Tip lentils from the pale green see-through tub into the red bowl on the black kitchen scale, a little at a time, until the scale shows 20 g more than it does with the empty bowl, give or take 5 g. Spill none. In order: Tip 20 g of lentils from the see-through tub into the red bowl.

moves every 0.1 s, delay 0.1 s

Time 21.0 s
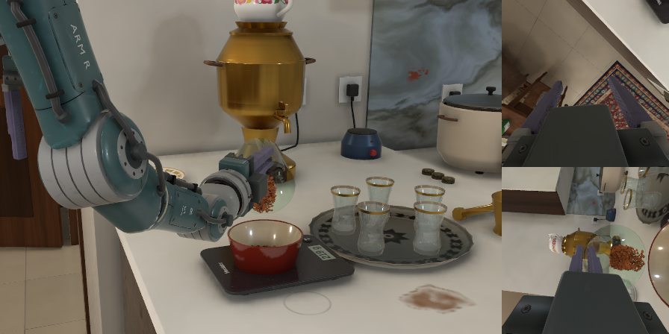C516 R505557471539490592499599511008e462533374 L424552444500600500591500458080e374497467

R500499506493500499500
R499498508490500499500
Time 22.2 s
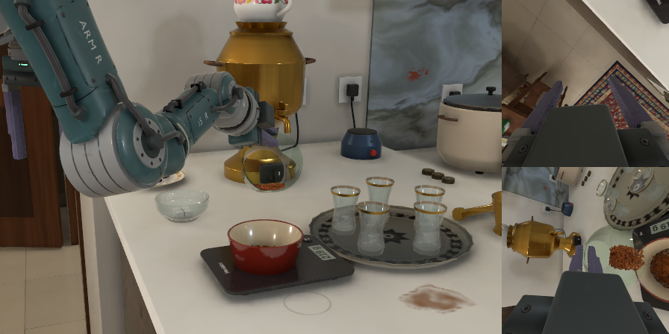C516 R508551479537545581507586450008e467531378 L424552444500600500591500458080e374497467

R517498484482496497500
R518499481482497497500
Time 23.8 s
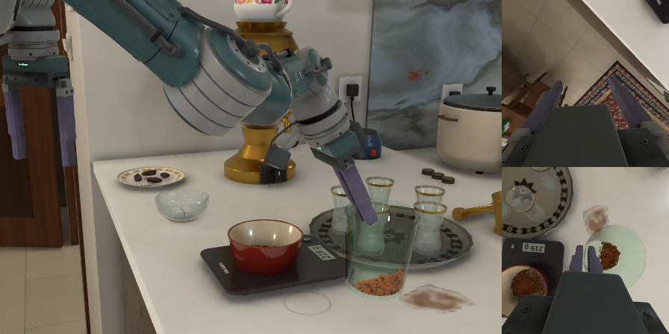C516 R542576436546588511534494406008e489516380 L424552444500600500591500458080e374497467

R502521497
R500514499
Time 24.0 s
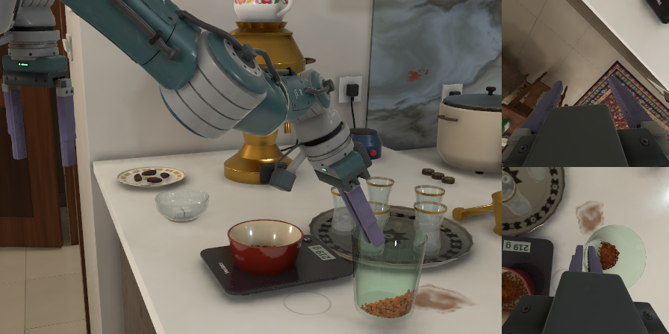C516 R543582434547588509535491407008e488517381 L424552444500600500591500458080e374497467

R500506500
hold
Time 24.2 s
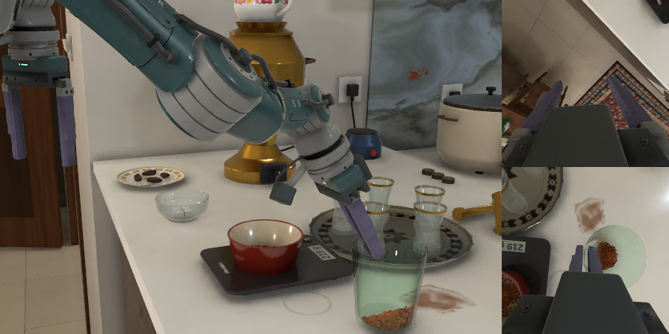C516 R543584434547588509535491407008e488518382 L424552444500600500591500458080e374497467

hold
hold
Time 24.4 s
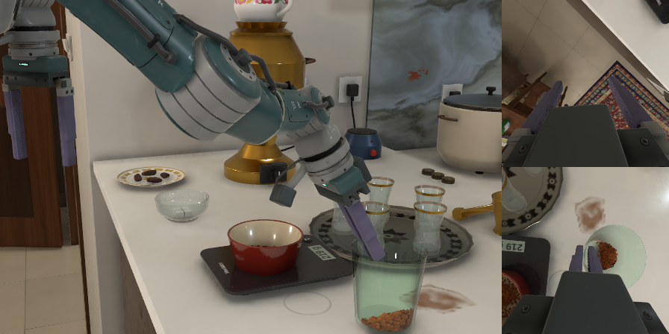C516 R543584434547588509535491407008e488518382 L424552444500600500591500458080e374497467

hold
hold
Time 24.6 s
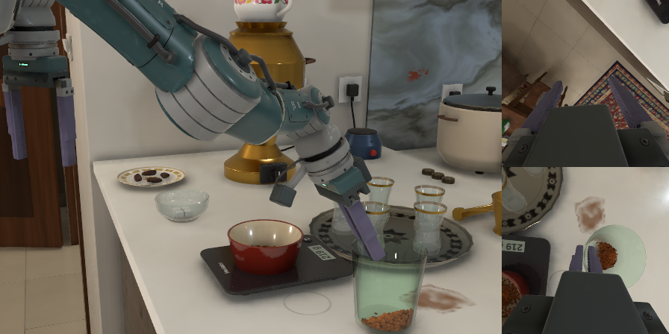C516 R543584434547588509535491407008e488518382 L424552444500600500591500458080e374497467

hold
R500501500499500500532
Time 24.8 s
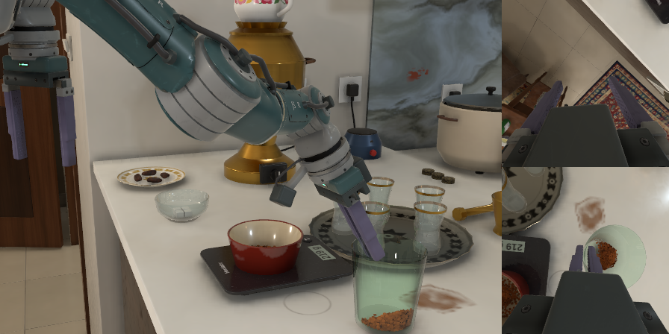C516 R543584434547588509535491407008e488518382 L424552444500600500591500458080e374497467

hold
hold
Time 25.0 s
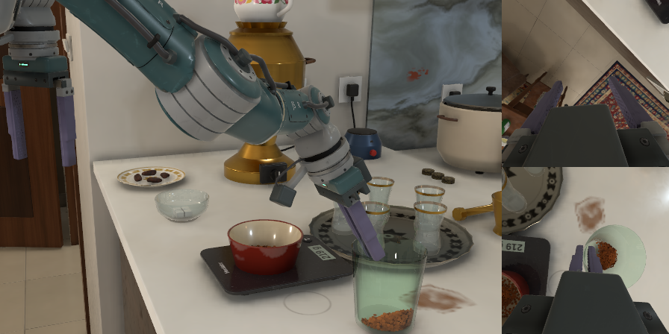C516 R543584434547588509535491407008e488518383 L424552444500600500591500458080e374497467

hold
hold
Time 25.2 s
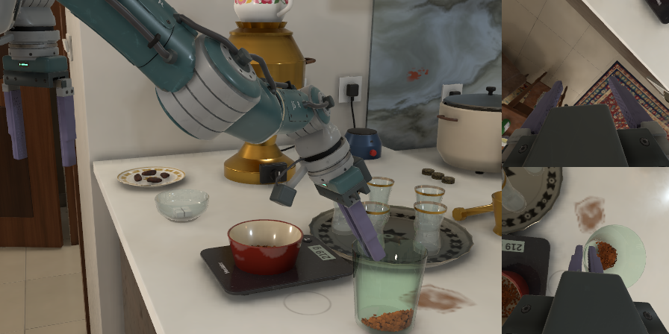C516 R543584434547588508535490407014e488518383 L424552444500600500591500458080e374497467

hold
hold
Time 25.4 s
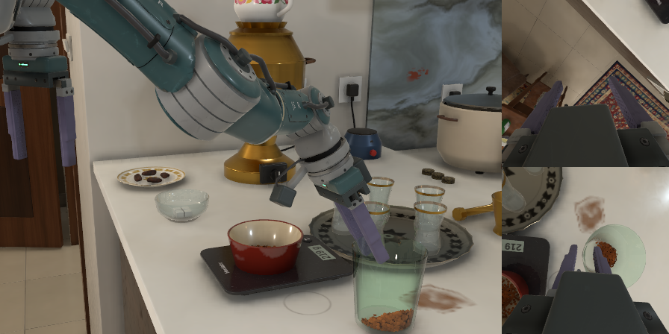C516 R543585434547588508535490407036e487518383 L424552444500600500591500458080e374497467

hold
hold
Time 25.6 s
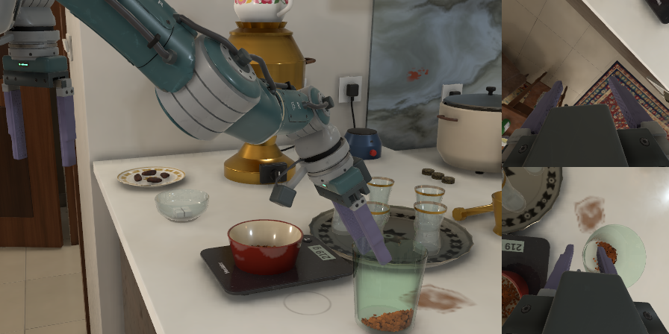C516 R543585434547588508535490407040e487518383 L424552444500600500591500458080e374497467

R499497500
R499493501
R499486501
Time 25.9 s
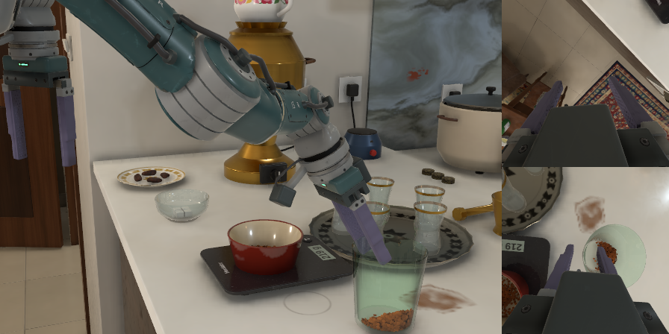C516 R542584434547588509535490407040e488517382 L424552444500600500591500458080e374497467

R498478501
R496470501
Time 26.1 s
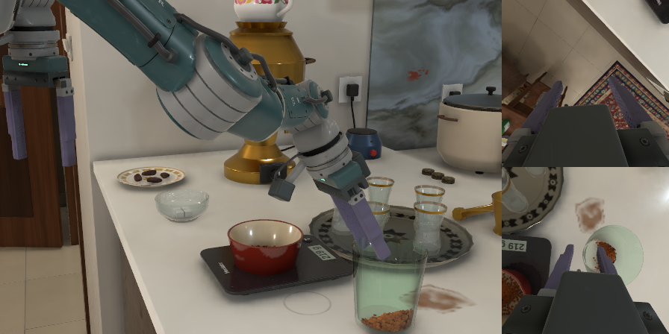C516 R542582435547588509535491407040e488517382 L424552444500600500591500458080e374497467

R495465501e510491491
R495466501
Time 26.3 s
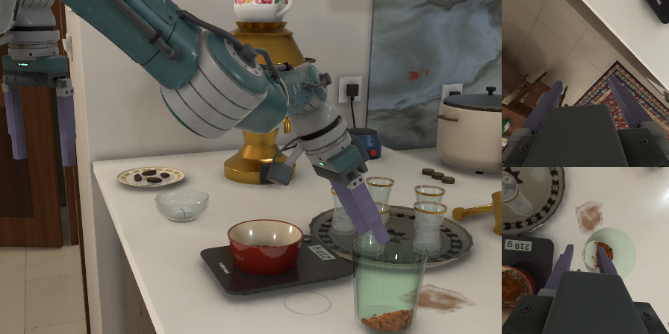C516 R541573435547588509535491407040e491515379 L424552444500600500591500458080e374497467

R496470501
R496478501
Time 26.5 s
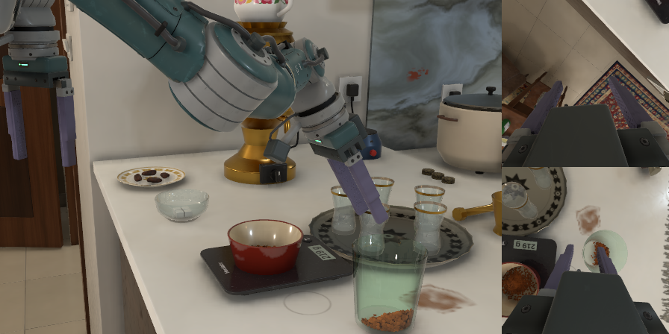C516 R540566435547588509535491407040e492514378 L424552444500600500591500458080e374497467

R498485501
R499493501
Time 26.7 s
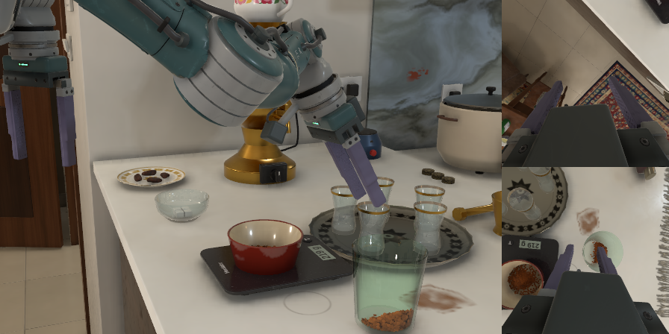C516 R539562435547588509535491407040e493513378 L424552444500600500591500458080e374497467

hold
R500500500
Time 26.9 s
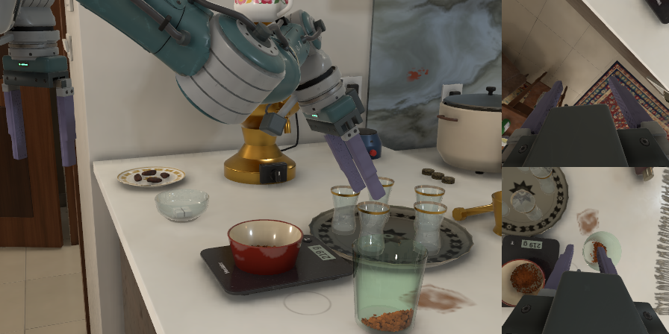C516 R539561435547588509535491407040e493513378 L424552444500600500591500458080e374497467

hold
hold
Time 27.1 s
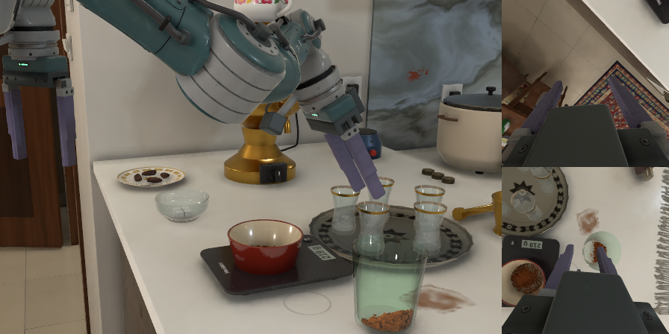C516 R539561435547588509535490407040e493513378 L424552444500600500591500458080e374497467

hold
hold
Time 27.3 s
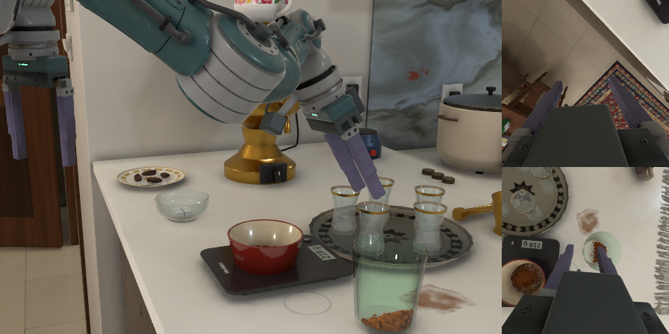C516 R539561435547588509535490407040e493513378 L424552444500600500591500458080e374497467

hold
hold
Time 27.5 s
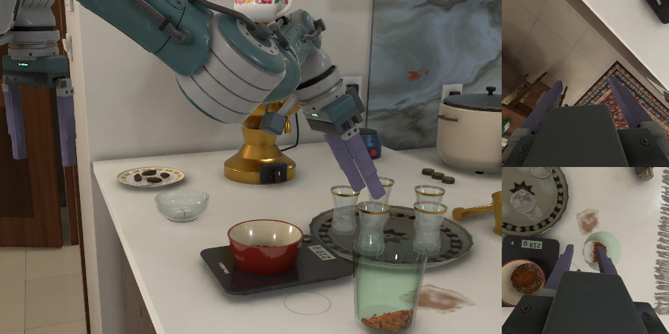C516 R539561435547588509535490407040e493513378 L424552444500600500591500458080e374497467

hold
hold
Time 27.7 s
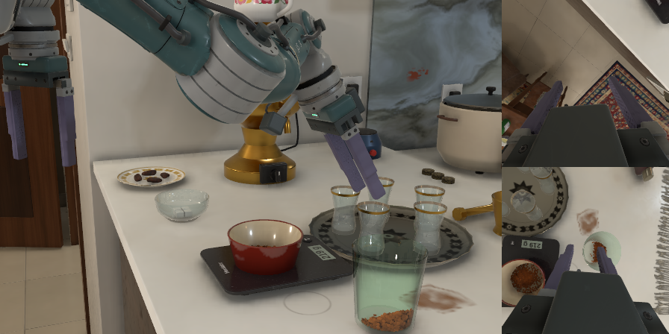C516 R539561435547588508535490407040e493513378 L424552444500600500591500458080e374497467

hold
hold
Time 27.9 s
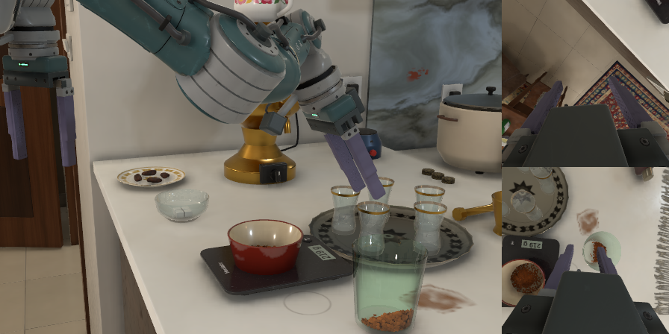C516 R539561435547588508535490407040e493513378 L424552444500600500591500458080e374497467

hold
hold
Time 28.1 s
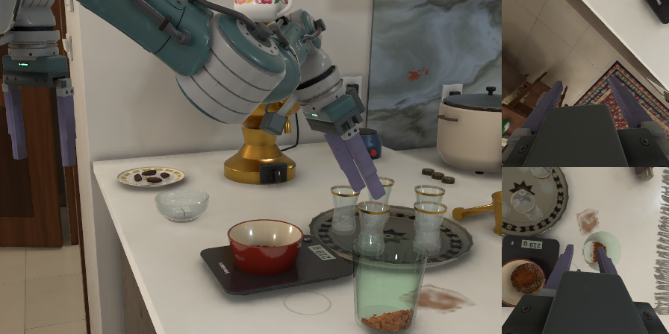C516 R539561435547588508535490407040e493513378 L424552444500600500591500458080e374497467

hold
hold
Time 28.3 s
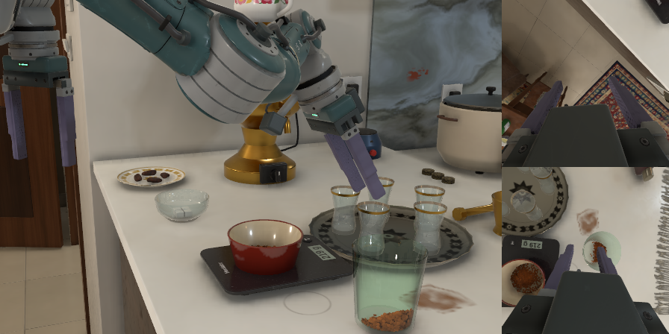C516 R539561435547588508535490407040e493513378 L424552444500600500591500458080e374497467

done
